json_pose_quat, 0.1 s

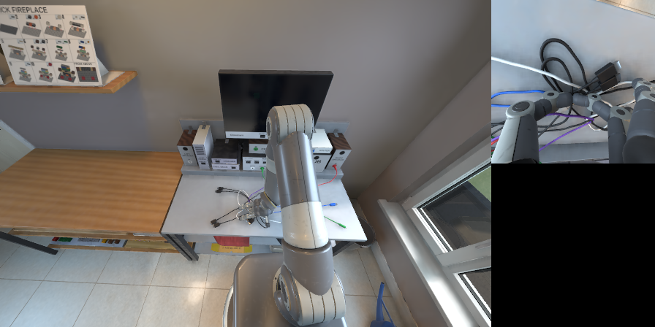R 456 55 15, 23 11 -97, -6 99 10, 0, tips 0 -12 159, 30 109 168, 0 8 162, -30 110 169. Base. Camera 19 153 920, 68 -3 -74, -4 -100 0
{"arm": {"position": [0.456, 0.055, 0.015], "rotation": [0.119, -0.024, 0.991, 0.055], "gripper": 0.000, "thumb": [0.000, -0.012, 0.159], "index": [0.030, 0.109, 0.168], "middle": [0.000, 0.008, 0.162], "ring": [-0.030, 0.110, 0.169]}, "base": [0.000, 0.000, 0.000]}

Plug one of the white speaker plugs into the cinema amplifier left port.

{"arm": {"position": [0.456, 0.055, 0.018], "thumb": [0.000, -0.002, 0.152], "index": [0.030, 0.101, 0.173], "middle": [0.000, -0.008, 0.151], "ring": [-0.030, 0.102, 0.173]}}
